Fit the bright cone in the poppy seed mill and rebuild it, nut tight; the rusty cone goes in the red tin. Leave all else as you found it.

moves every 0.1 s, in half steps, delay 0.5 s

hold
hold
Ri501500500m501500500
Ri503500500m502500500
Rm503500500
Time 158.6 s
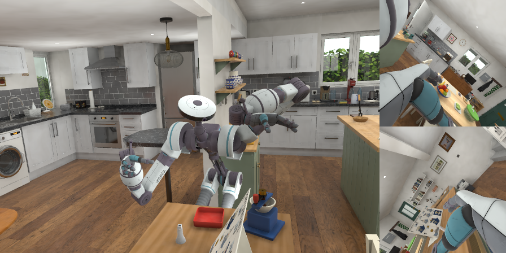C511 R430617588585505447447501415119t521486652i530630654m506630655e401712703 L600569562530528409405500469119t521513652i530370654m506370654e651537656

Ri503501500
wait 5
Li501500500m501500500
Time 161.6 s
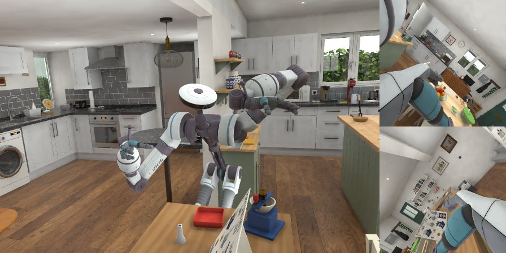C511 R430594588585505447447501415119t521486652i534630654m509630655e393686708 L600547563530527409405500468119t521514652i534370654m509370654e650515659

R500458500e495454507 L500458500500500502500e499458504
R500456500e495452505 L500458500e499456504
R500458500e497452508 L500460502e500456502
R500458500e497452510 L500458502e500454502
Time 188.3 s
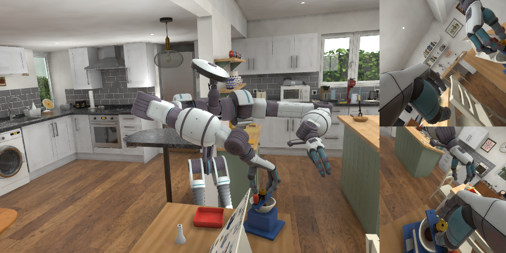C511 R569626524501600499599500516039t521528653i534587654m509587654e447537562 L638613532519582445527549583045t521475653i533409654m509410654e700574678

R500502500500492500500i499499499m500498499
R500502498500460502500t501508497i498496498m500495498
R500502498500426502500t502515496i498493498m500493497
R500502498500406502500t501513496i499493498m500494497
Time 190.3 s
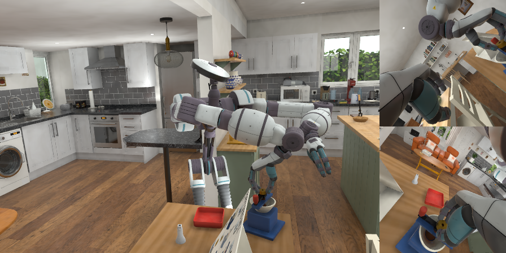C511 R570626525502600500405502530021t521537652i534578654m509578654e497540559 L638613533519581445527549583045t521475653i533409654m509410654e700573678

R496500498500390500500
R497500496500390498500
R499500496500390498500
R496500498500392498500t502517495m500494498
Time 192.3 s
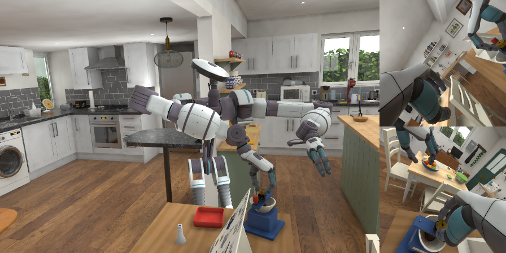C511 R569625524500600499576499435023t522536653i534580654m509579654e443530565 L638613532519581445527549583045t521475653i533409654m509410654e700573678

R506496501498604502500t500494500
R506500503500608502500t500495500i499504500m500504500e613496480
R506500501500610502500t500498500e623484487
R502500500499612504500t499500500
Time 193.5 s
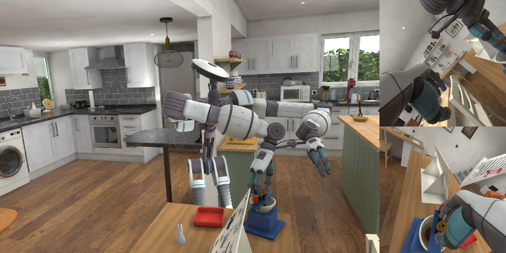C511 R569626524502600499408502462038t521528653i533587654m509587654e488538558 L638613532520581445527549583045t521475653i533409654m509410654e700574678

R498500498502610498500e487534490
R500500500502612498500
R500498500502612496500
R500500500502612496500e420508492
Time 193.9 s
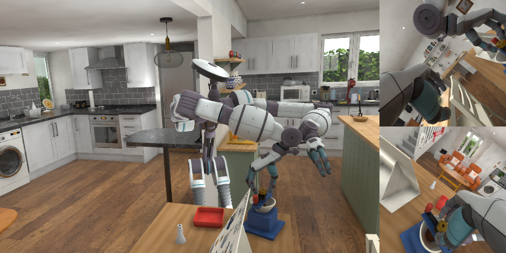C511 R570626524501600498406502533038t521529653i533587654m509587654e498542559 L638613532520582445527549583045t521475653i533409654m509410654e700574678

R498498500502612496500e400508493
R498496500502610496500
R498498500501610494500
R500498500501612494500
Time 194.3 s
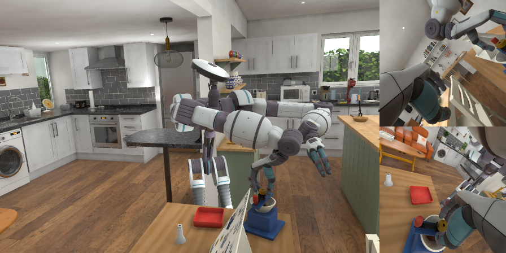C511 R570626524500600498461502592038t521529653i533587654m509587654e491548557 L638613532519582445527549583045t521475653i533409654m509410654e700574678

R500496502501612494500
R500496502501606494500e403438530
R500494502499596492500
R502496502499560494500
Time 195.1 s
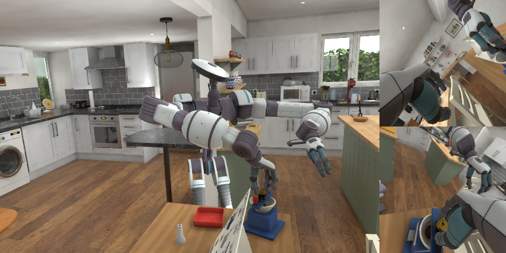C511 R569626524499600499597502526038t521529653i533587654m509587654e451535562 L638613532519581445527549583045t521475653i533409654m509410654e700574678

R500498502
Rt500503500i500497500m500497500
Rt500506500i500494500m500494500
Rt500509500i500491500m500491500
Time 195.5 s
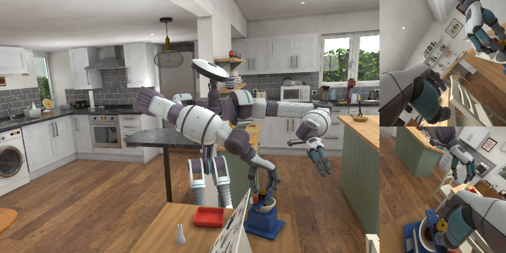C511 R569626524500600499599500517038t521529653i533587654m509587654e449532563 L638613532519582445527549583045t521475653i533409654m509410654e700574678

R500502500500498500500t500503500i500497500m500498500
Rt500503499m500499499
Rt501510497i499497499m500497498
R500500500500478500500t502517496i499493498m500493498
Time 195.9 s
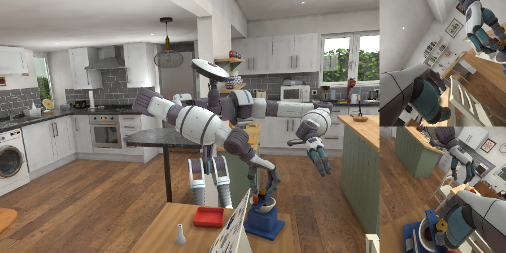C511 R569625524501600499599499517035t521530653i533586654m509585654e449532563 L638613533519581445527549583045t521475653i533409654m509410654e700574678

R502500500500438502500t501515496m500493498
R502500500500410502500t501516496i499492498m500492498
R502502500500396502500i499492498m499491497
R502500500500390502500
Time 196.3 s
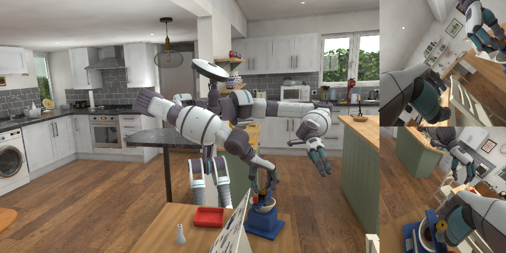C511 R569626524501600499598499517025t521535653i534581654m509581654e449533563 L638613532519582445527549583045t521475653i533409655m509410654e700574678

R502500502501388504500
R502502500501390506500e626514494
R502502500499390506500
R500500502497388506500
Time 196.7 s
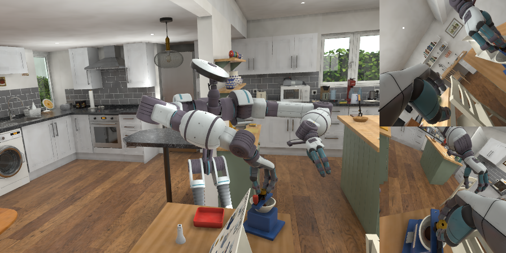C511 R569626524501600498579500562022t522538652i533580654m509580654e459546558 L638613532520582446527549583045t521475653i533409654m509410654e700574678

R500500502497388506500e588484509
R500500500497388506500
R500500500497390506500e549466512
R498500500498390504500e536436517
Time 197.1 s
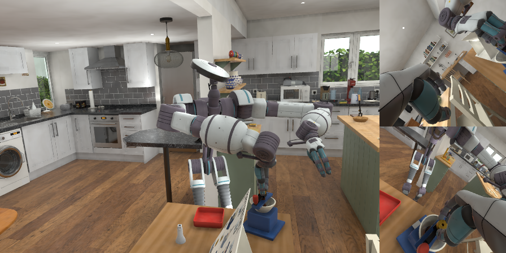C511 R570626524502600499508500600021t521537653i533579654m508579654e483551556 L638613532520582446527549583045t521475653i533409654m509410654e700574678

R498500502498388504500
R498500502498388504500e495442511
R498500500498390504500
R498500500498390502500
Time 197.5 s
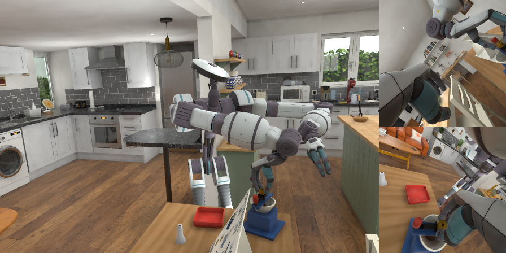C511 R570626524502600500431502572021t521537653i533579654m508579654e497546558 L638613532519582446527549583045t521475653i533409654m509410654e700574678

R496500499498390500500e433466502
R496500498498390500500
R496500498498390500500
R496500498498390500500
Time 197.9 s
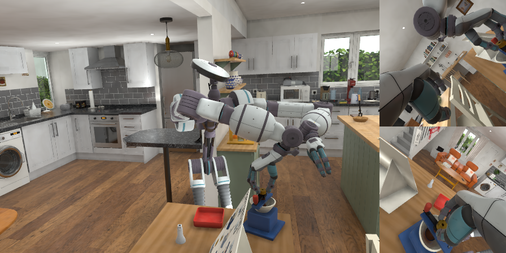C511 R570626525500600500401500487021t522537653i533579654m508579654e496534560 L638613533519582445527549583045t521475653i533409654m509410654e700574678

R496500498500390498500
R496500498500390498500e382498511
R496500498500392498500
R498500498500398498500e401508516
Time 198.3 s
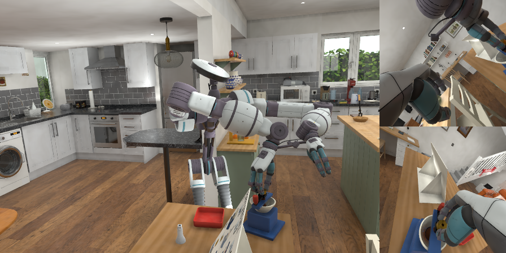C511 R570626525500600500434500424021t521537653i533579654m508579654e480527561 L638613533519581445527549583045t521475653i533409654m509410654e700574678

R498500498501412496500
R498500498501426496500
R498500498502436496500t500517495e461506509
R498500498502460496500
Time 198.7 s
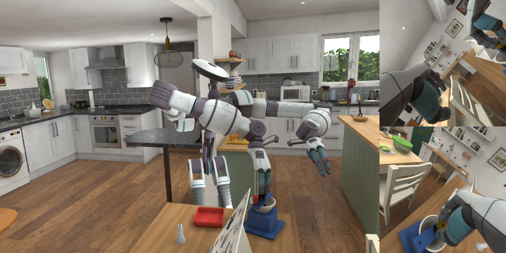C511 R569625525498600499511500401021t522537653i533579654m508579654e458526563 L638613532519581445527549583045t521475653i533409654m509410654e700574678

R500500498501486496500
hold
R500500498
Rt500512497i499495499m501495498
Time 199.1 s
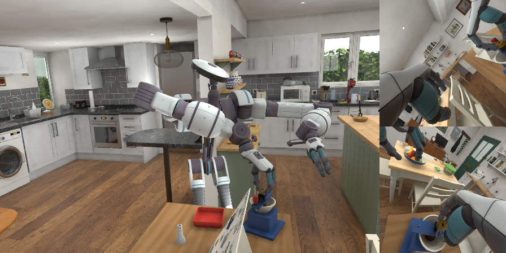C511 R569625525499600499568500427021t522537653i533579654m508579654e446527565 L638613532519581445527549583045t521475653i533409654m509410654e700574678

Rt500504499i500498499m500498499
Rt500499500i500501500m499500500
R500500498500502500500m499500500
R500502500500506500500i500501500m500501500
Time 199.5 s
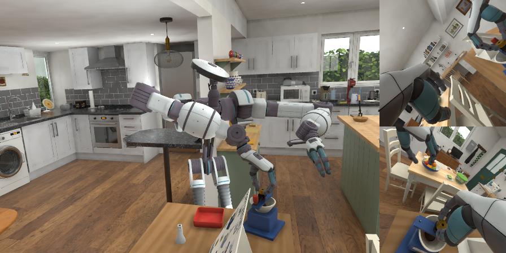C511 R569625524500600499576499435022t522537653i534579654m508579654e444527566 L638613532519581445527549583045t521475653i533409654m509410654e700574678

R500502500500532500500t500499500i500501500e500534488
R502502500500562500500t500498500i500503500m500504500e505562480 Le500500500
R500502500500580500500t500494500i500506500m500506500
R502498498498592500500i500507500m501505500
R504500501498600500500i500504500
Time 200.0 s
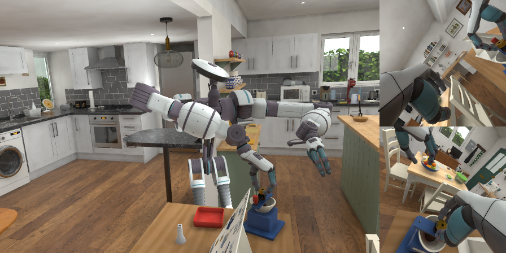C511 R569625524500600499575499433025t522535653i534580654m508580654e445527566 L638613532519581445527549583045t521475653i533409654m509410654e700574678

R504500501500608502500i500501500m501501500
R504500501500610502500e621496485
R504500501499610504500e628490492
R502500500499612504500
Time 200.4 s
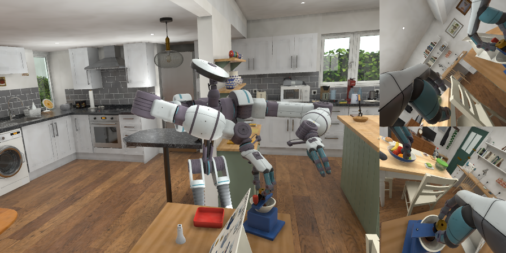C511 R569625524501600500528500404035t521530653i534586654m508586654e450535562 L638613532520582445527549583045t521475653i533409654m509410654e700574678

R502500502499612504500e601520497
R500500502501610504500e594508504
R500498500502610502500e586496509
R500498498502610502500e570508507
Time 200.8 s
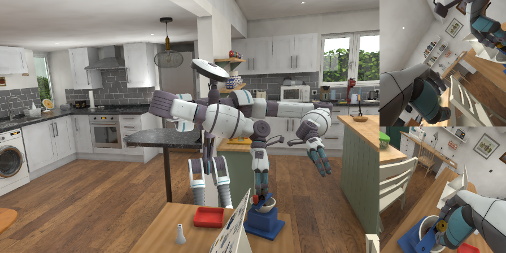C511 R570626524502600500441501420038t522529653i534588654m509587654e473535559 L638613532520582446527549583045t521475653i533409654m509410654e700574678

R500500498502610502500e556514505
R500500498502612500500m500501500e536514503
R500500498502612500500
R498500498502610498500
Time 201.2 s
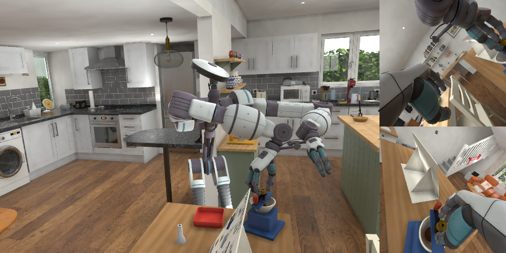C511 R569626525502600499402502480038t522529653i534587654m509587654e492537559 L638613532520581445527549583045t521475653i533409655m509410654e700574678

R496500498502610498500e463528489
R498500500502612498500
R498500500502612496500
R498500500501610496500
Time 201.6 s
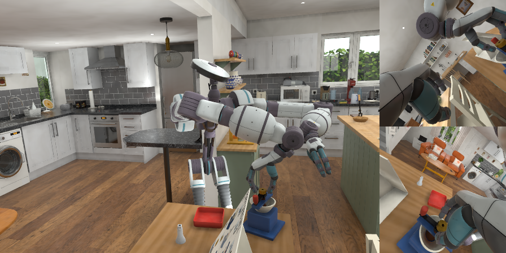C511 R570626525500600498419501559038t522529653i534587654m509587654e499542559 L638613532519582446527549583045t521475653i533409654m509410654e700574678

R498498500501612496500
R498496500501612494500
R498496500501612494500
R498496500501610494500
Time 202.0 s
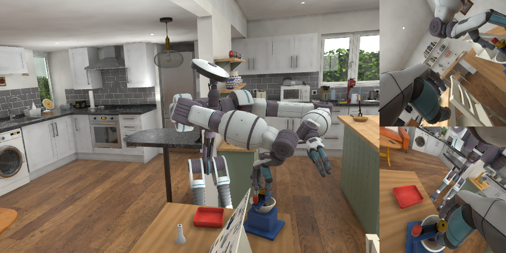C511 R570626524499600498489502599038t522529653i534587654m509588654e488546557 L638613532519582445527549583045t521475653i533409654m509410654e700574678

R500496502501608494500
R500496502499600492500e431420534
R500496502499562492500
hold
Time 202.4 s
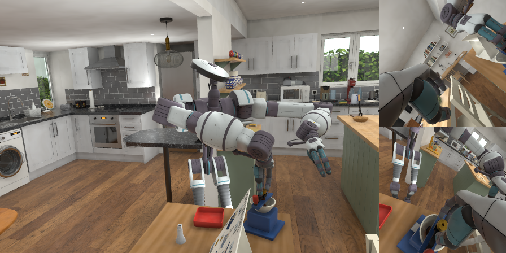C511 R569626524498600498566503575038t522529653i534587654m509588654e465542558 L638613532519581445527549583045t521475653i533409654m509410654e700574678

R500502498500504498500
hold
R498500498
hold
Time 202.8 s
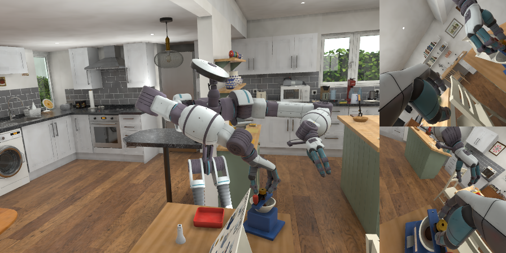C511 R569625524500600499598500518038t522529653i534587654m509588654e451529563 L638613533519581445527549583045t521475653i533409654m509410654e700574678

hold
hold
R500500502
hold
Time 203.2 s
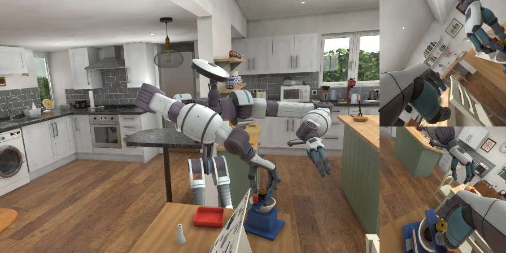C511 R569625524500600499599500516038t522529653i534587654m509588654e451529564 L638613532519582446527549583045t521475653i533409654m509410654e700574678

hold
hold
Rt500501500m500499500
R502500498t500504500i500496500m500496500
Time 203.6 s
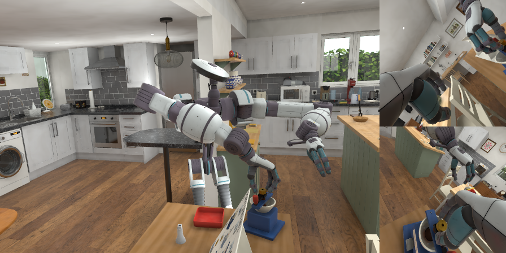C511 R569625524501600499599500516038t522529653i534587654m509588654e450528564 L638613532519581445527549583045t521475653i533409655m509410654e700574678

R502502498500498500500t500508500i500492500m500492500
Rt500510500i500490500m500490500
Rt500501500i499500500m500499500
R500500500500492500500t500505498i499501499m500500499
R502502500500456502500t501512496i499497498m500497497
R502502498500418502500t501516495i499494498m500494497
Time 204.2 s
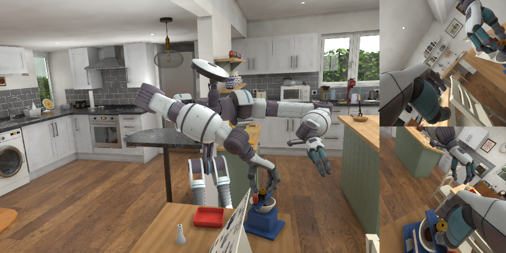C511 R569625524501600499599500517031t522533653i534584654m509584654e451529564 L638613532519581445527549583045t521475653i533409654m509410654e700574678

R502502496502398500500
R504500499502392502500t500515496i500494499m499493498
R506500501499390504500e619534481
R506500503499388504500
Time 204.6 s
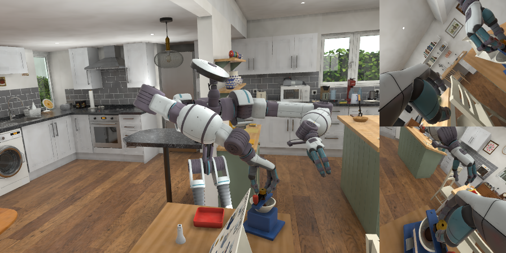C511 R569625525500600498595500531024t522536652i533581653m509581653e452533562 L638613533520581445527549583045t521475653i533409654m509410654e700574678

R504500502499388504500m500493498
R504502501499388504500e612502504
R504500502499388506500
R504500502497390506500
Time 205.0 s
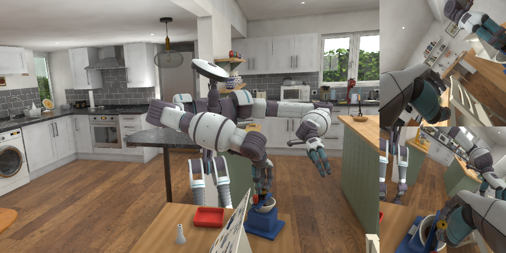C511 R569625524502600499545500589022t523538652i534580654m509580653e469546557 L638613532520582446527549583045t521475653i533409654m509410654e700574678

R501500504497390506500
R501500504498388504500e535462513
R501500504498388504500
R499500504498388504500
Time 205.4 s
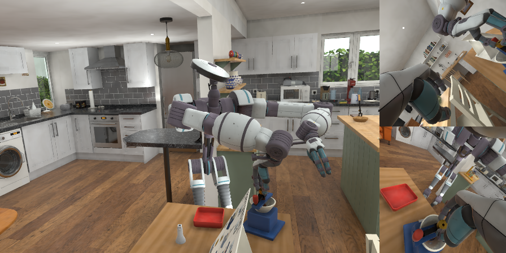C511 R569625524503600500464501593022t522537652i534579654m509580653e491547557 L638613532520582446527549583045t521475653i533409654m509410654e700574678

R499500504498388504500
R499500504498390502500e463448507
R498500502498390502500
R496500501498388502500
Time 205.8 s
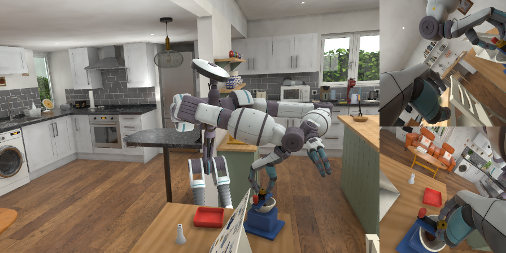C511 R570625524502600500407502537022t523537652i534579654m509580653e498541559 L638613532519582445527549583045t521475653i533409654m509410654e700574678

R496500501498388500500
R496500499500388498500e402468508
R496500499500390498500
R496500499498390498500
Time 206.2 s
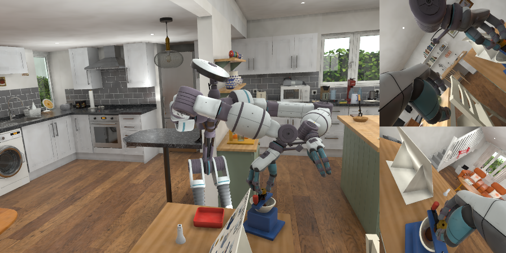C511 R570625525500600500410500456022t523537652i534579654m509580653e491531560 L638613532519581445527549583045t521475653i533409654m509410654e700574678

R496500498498390498500e381502513
R496502498500394498500
R496500498500406498500
R496500498500422498500e440500514
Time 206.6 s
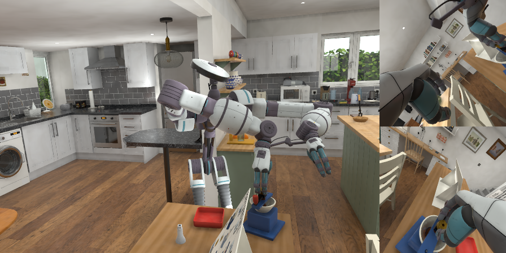C511 R570625525499600500472500404022t522537652i534579654m509580653e472525562 L638613533519581445527549583045t521475653i533409654m509410654e700574678

R498502498502430498500e464482516
R499500496501448496500
R499500496501476496500
hold
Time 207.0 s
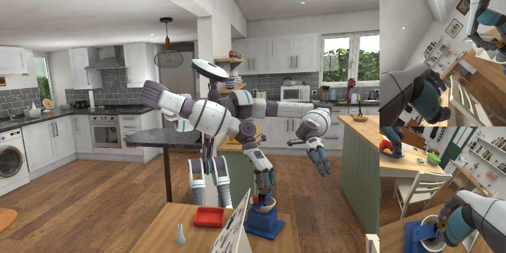C511 R570625525499600499547500412022t523537652i534579654m509580653e451526564 L638613533519581445527549583045t521475653i533409654m509410654e700574678

hold
hold
Rt499508498i499497499m500497499
Rt501500500i500501500m500499500
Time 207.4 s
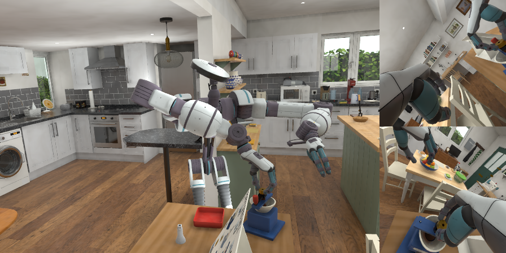C511 R569625525500600498576499435022t523537652i534579654m509580653e446524566 L638613533519581445527549583045t521475653i533409654m509410654e700574678

Rt500499500m500501500
R500502498500506500500i500501500
R502502500500534500500t499500500i500501500m500501500e498538488
R502502500500564500500t499500500i500502500m500502500e501564478
R500502498500582500500t500497500i500504500m500504500
R502500500500594500500i500503500m500504500
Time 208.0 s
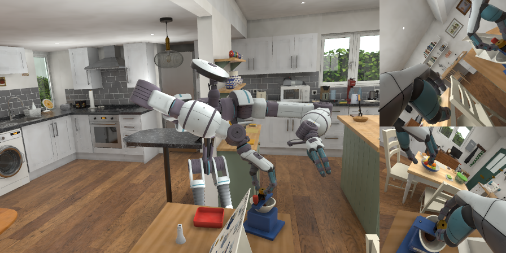C511 R569625525500600499576499435025t523535653i534580654m509580654e446524566 L638613532519581445527549583045t521475653i533409654m509410654e700574678

R506494501498600500500m500502500
R506500503498602502500t499498500i500501500m500502500e611494484
R504500501498604504500i500501500
R502500500499604504500t499498501i500502501m500501501e616496493
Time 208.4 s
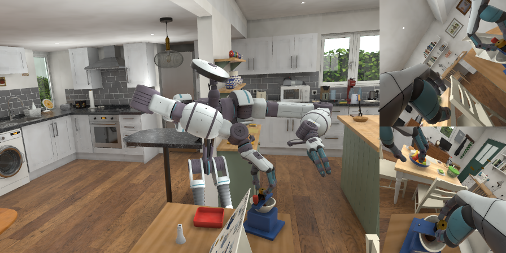C511 R569626524500600500551500414027t523534653i534582654m509582654e448533563 L638613532519582446527549583045t521475653i533409654m509410654e700575678

R500508502502602502500m500501501e607504496
R504498501500602502500e601510499
R504498501499602504500t500499500
R502500502501602504500e579528500
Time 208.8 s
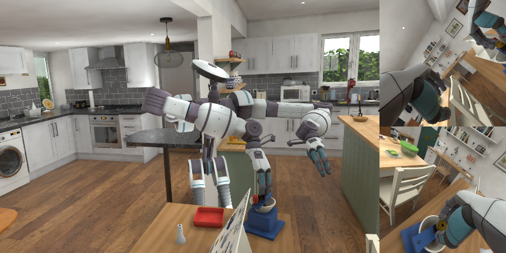C511 R570625524502600500479500402034t522531653i534585654m509586654e468532560 L638612532520581445527549583045t521475653i533409654m509410654e700573678

R500502500502604502500e570514505
R500498498502604500500i500501500
R500498498502602500500
R498500500502602500500e519538494
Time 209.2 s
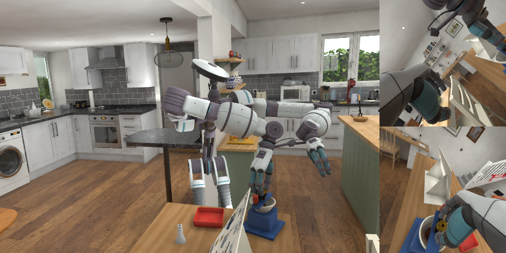C511 R570625524502600499417501445037t522529654i534587655m509587655e487535559 L638613532520581445527549583045t521475653i533409655m509410654e700574678

R498502500502602500500
R500500498502602500500
R500502500502602498500
R498500500500604498500e443514491
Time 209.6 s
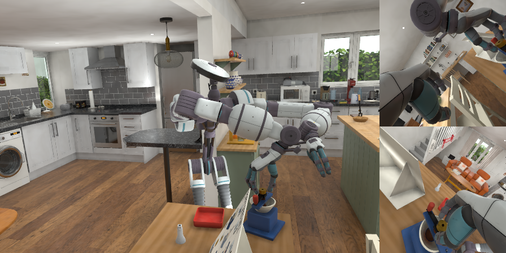C511 R570625525501600499402502519038t522529653i534587655m509587655e497541559 L638613532519582445527549583045t521475653i533409654m509410654e700574678

R498500500500604498500
R498498500502602496500
R498498500503602494500
R498498500501604494500
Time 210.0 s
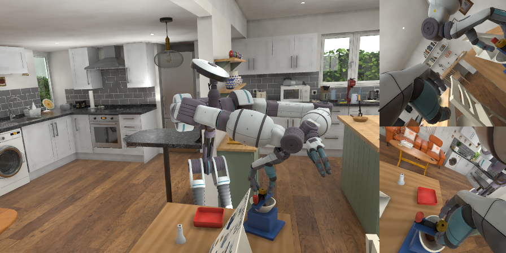C511 R570625524500600499442501581038t522529653i534588655m509587655e494548557 L638613532519582445527549583045t521475653i533409655m509410654e700574678

R500496500501604494500
R500496502501604494500
R500498502501580494500
R500496502501538494500
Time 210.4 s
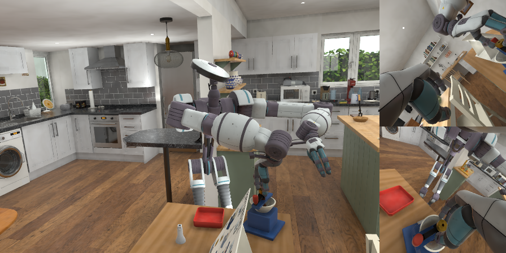C511 R570626524499600498515502599038t522529653i534588655m509587655e477549556 L638613532519581445527549583045t521475653i533409654m509410654e700574678

R502500500501510496500
hold
hold
hold
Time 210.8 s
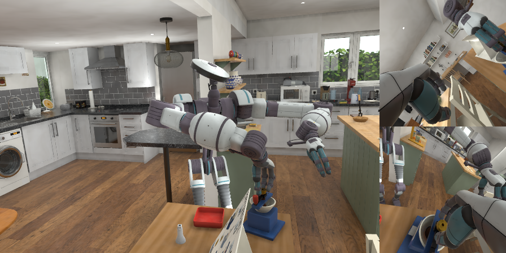C511 R569625524499600499579502562038t522529653i534588655m509587655e457543559 L638613532519581445527549583045t521475653i533409654m509410654e700574678

Rt500503500i500498500m500498500
Rt500506500i500494500m500495500
Rt500509500i500491500m500491500
R500500498500498500500t500505500i500494500m500495500
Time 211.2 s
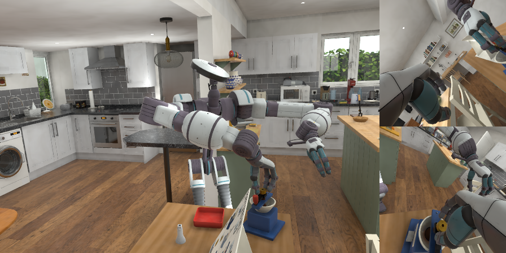C511 R570625524500600499584500554038t522529653i534588655m509587655e455543559 L638613532519582445527549583045t521475653i533409654m509410654e700574678

Rt499500500i500494500m500495500
R500500500500492500500t500504499i500498499m500498499
R500500500500458500500t500511497i499495498m500495498
R500500498500420502500t501518495i498493498m500492497
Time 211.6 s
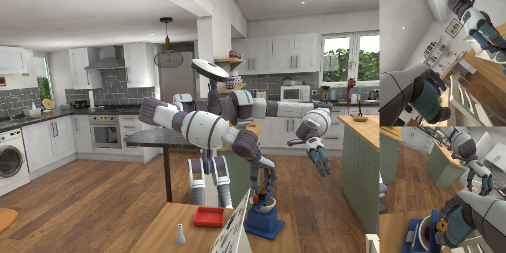C511 R570625524501600499584500554028t522534654i534582655m509582655e455543559 L638613532519581445527549583045t521475653i533409655m509410654e700574678

R502502498500400502500t501519495i498492498m500490496
R502500498499396504500t501518495i499491498
R502500500499394504500
R502500500499394506500m499489496e610498504
